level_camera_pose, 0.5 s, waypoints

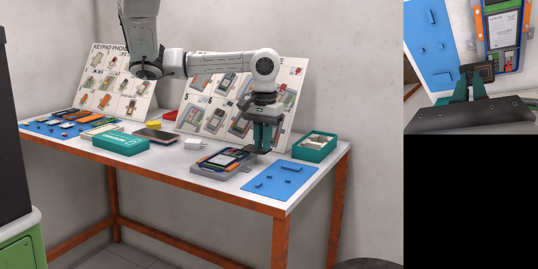R 163 377 1019, 0 100 0, -82 0 57, 15. Base. Camera 432, 0 32 95, 100 1 0
R541594505500600500418500557015 B500500500

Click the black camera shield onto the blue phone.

R526596512500600500418500557000
